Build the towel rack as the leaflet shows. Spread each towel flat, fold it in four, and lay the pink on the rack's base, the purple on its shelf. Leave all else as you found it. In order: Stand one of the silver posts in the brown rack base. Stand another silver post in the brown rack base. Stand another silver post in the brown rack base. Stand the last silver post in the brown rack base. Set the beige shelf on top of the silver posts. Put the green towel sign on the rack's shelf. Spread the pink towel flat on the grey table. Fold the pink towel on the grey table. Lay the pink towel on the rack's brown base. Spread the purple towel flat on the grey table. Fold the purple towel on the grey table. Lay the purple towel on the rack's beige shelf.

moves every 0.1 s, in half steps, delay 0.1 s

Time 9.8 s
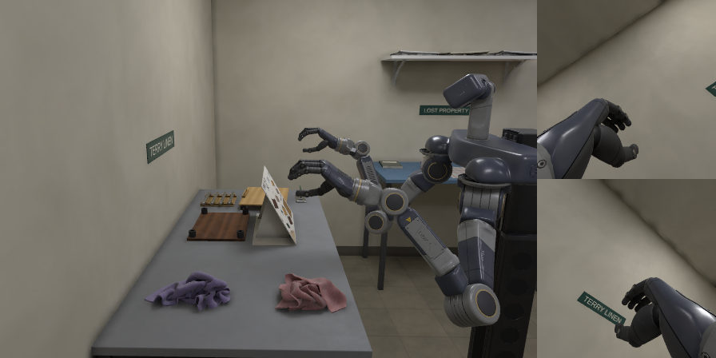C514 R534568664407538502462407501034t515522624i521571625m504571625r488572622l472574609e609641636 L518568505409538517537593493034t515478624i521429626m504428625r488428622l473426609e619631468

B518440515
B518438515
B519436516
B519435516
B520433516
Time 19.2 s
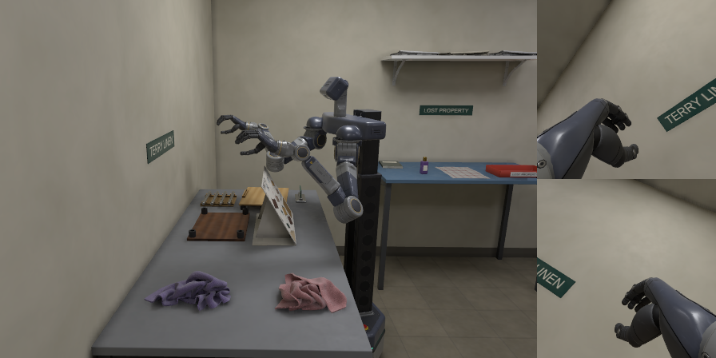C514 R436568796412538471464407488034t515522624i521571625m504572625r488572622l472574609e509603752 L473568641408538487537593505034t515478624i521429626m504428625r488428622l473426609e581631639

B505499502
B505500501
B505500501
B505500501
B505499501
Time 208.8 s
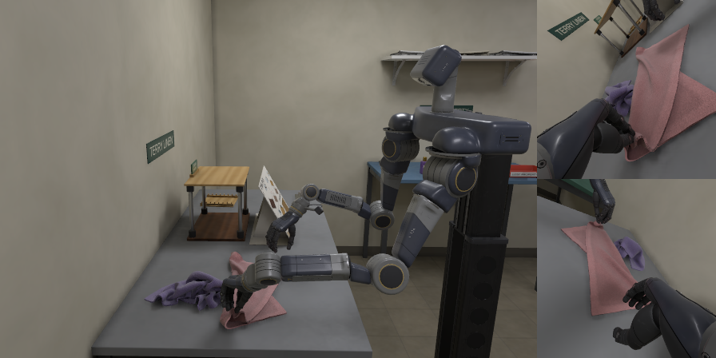C514 R517659607492600498413492452047t515515624i521578625m504577625r488578621l472580609e616635623 L477666517475597507546518413000t514458625i521452625m504446626r487453621l473451609e576622484

R537506489499512492500 L505500507
R518504496
L502498502
hold
hold
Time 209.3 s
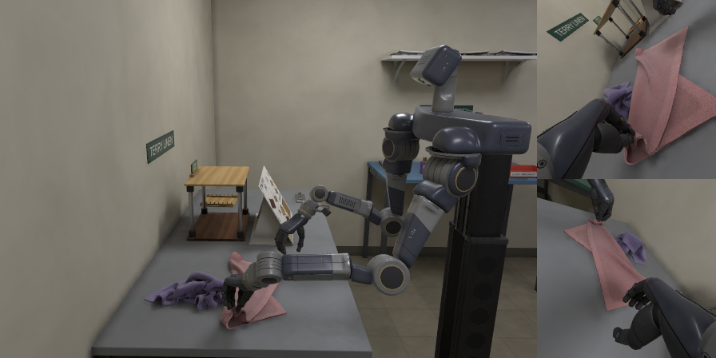C514 R522660605495600498410495457047t515515624i521578625m504577625r488578621l472580609e619636617 L478666518475597507546518413000t514458625i521452625m504446626r487453621l473451609e576622485

hold
hold
L502498498
R502500500
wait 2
R495506493500502500500t500502500i500498500m500499500r500498500l500498500
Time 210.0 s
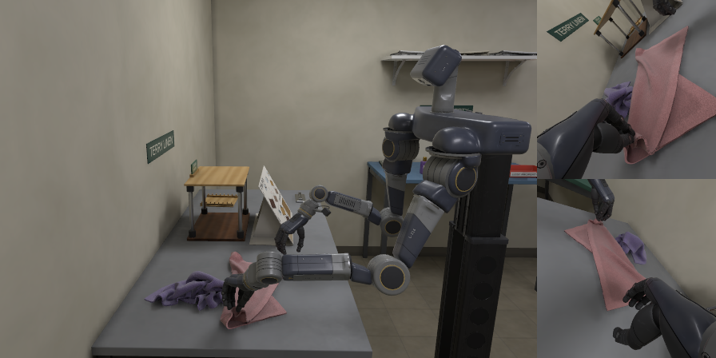C514 R522660605496600498410495457047t515515624i521578625m504577625r488578621l472580609e619636617 L478666518475597507546518413000t514458625i521452625m504446626r487453621l473451609e576622485

R486512484
R473520477500504500500l500499500
R462526470500506500500
R462530468500506500500
R467530474
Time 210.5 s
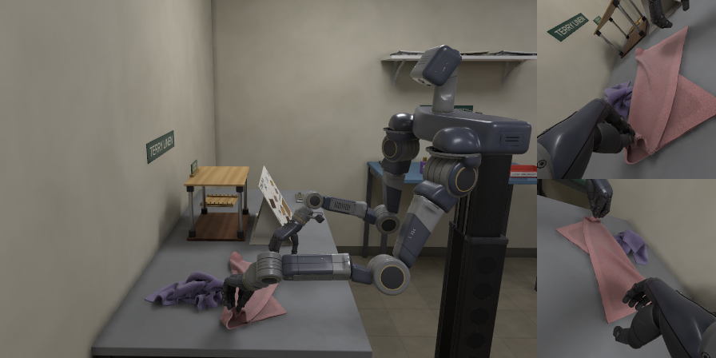C514 R515665599496600498409496460044t515517624i521576625m504577625r488577621l472579609e615635622 L478666518475597507546518413000t514458625i521452625m504446626r487453621l473451609e576622485

R480530482500502500500
R491528493
R500524498500502502500
R502522500
R502516500
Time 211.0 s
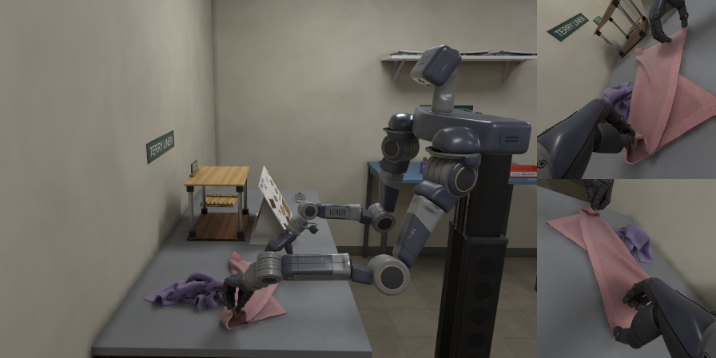C514 R510673596496600499408496462044t515517624i521576625m504577625r488577621l472579609e611634624 L478666518475597507546518413000t514458625i521452625m504446626r487453621l473451609e576623485

R502508500
hold
hold
Rt500505500i500495500m500495500r500495500l500495500
R502504500
Ri500495500m500495500r500495500l500495500
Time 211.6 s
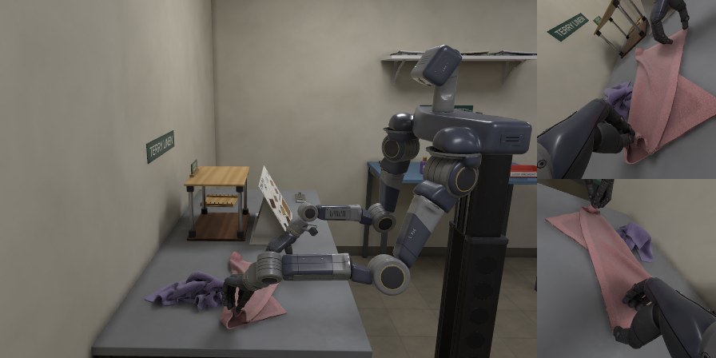C514 R510675596496600499408496462040t515518624i521573625m504574625r488574622l472576609e611634624 L478666518475597507546518413000t514458625i521452625m504446626r487453621l473451609e576622485

R502506500t500505500i500495500m500495500r500495500l500495500
Ri500495500m500495500r500495500l500495500
Rt500505500i500495500m500495500r500495500l500495500
R502504500t500505500i500495500m500494500r500495500l500495500
Rt501505500i500494500m500494500r500495500l500495500
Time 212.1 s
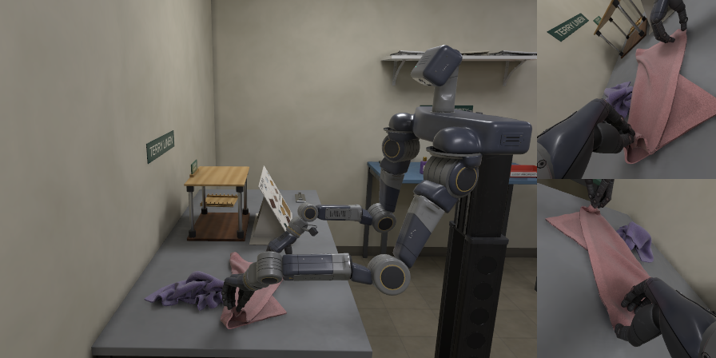C514 R510675596496600499408496462027t514523625i521565626m504565626r488565622l472567609e611634624 L478666518475597507546518413000t514458625i521452625m504446626r487453621l473451609e576622485

Rt501506500i500494500m500494500r500495500l500495500
Rt501506500i500494500m500494500r500495500l501495500
Rt500506500i500494500m500494500r500495500l501495500
Rt500506500i500494500m500494500r500495500l500495500
Rt500506500i500494500m500494500r500495500l500495500
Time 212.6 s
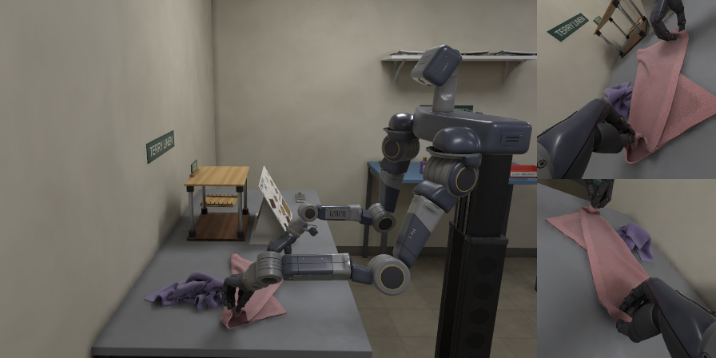C514 R510675596496600499408496462010t515531625i521556626m504556626r488557622l473559609e611634624 L478666518475597507546518413000t514458625i521452625m504446626r487453621l473451609e576622485

Rt500506499i500493499m500494499r500495500l500495500
R504506502t500507499i500493498m500493499r500495500l500495500
Rt500505499i500494498m500494499r500495500l500495500
Ri500496499m501498499r500494500l500495500
Rt501513496i499492497m501496497
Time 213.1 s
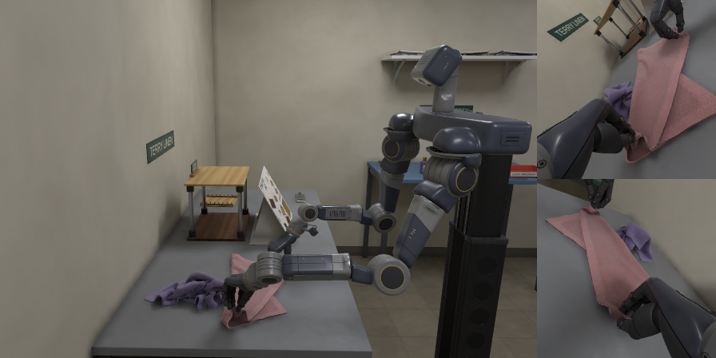C514 R510675596496600499408495462004t515533625i521552626m503551626r487549622l472551609e611634624 L478666518475597507546518413000t514458625i521452625m504446626r487453621l473451609e576622485

R504504502t502520493i499489496m501494497
Rt502522492i499487495
hold
R502506500i498488495
hold
hold
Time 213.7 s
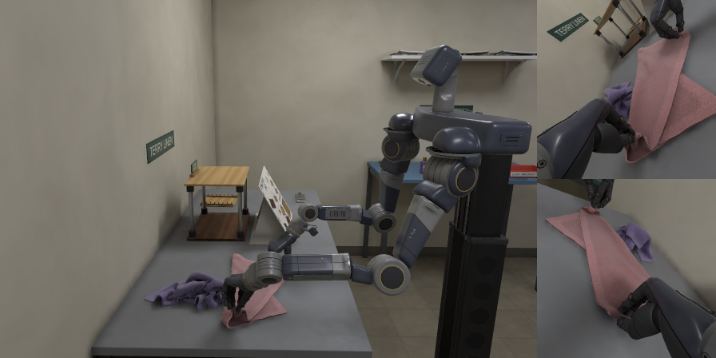C514 R510675596496600499408496462002t515534625i522551626m504551626r487548622l472549609e611634624 L478666518475597507546518413000t514458625i521452625m504446626r487453621l473451609e576622485

hold
hold
R502496500 L502490500
R500484502 L502478500
R498464502 L504464500
R498448502r500499499 L504450500
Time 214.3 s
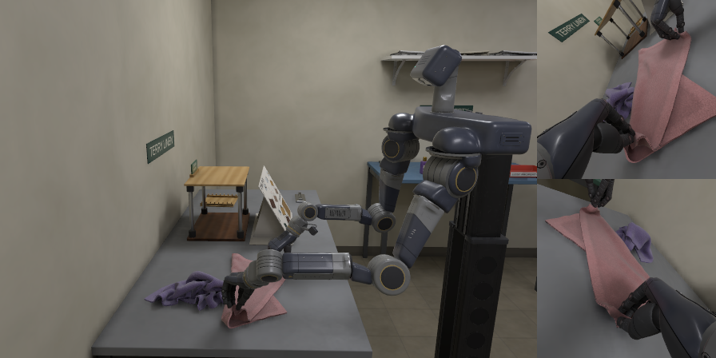C514 R510673596496600499408496462002t515534625i522551626m504551626r487548622l472549609e610634624 L478663518475597507546518413000t514458625i521452625m504446626r487453621l473451609e576622484

R496438502 L504442500e494490487
R492432503500498502500 L506438499502498502500e494490485
R486424504499494508500 L506430499503498506500
R485416506500490516500 L508422497505498509500
R481408506501486522500 L510416497508496513500
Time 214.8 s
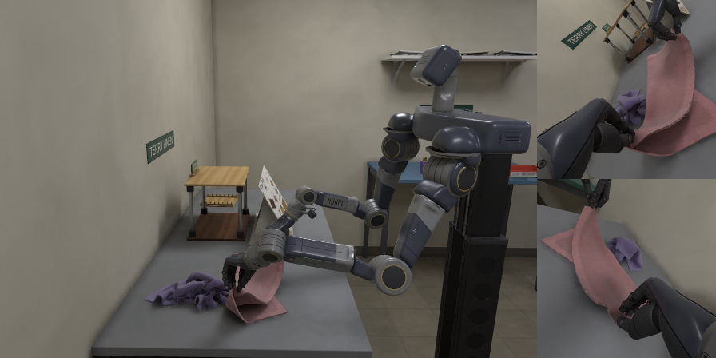C514 R507656597493600499409493460002t515534625i522551626m504551626r487548622l472549609e604631630 L479647517473596507546520414000t514458625i521452625m504446626r487453621l473451609e576621481

R477402509501484524500e470480538 L512412497508494515500
R475398509499484526500e469476542 L512410497508494515500
R475398509499484526500m501493496 L509410495508494515500
R475400509499484526500 L509410495508494515500
R475400509499484528500 L512410497508494517500
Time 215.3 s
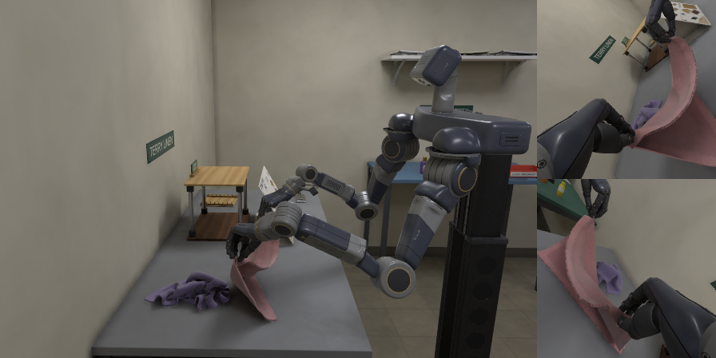C514 R499629599471596496419473447002t516534624i522552626m504552626r487548622l472549609e597626639 L480623517459590512547532418000t514458625i521452625m504446627r487453621l473451609e577622480

R475400509501484528500t501521493 L512410497508494517500
R475400509501484528500 L512410497508494517500
R475400509499482526500e466458532 L511410495508494517500
R475402509499482526500e466456532 L509414495508496515500
R475410509499486524500 L508420497508496515500
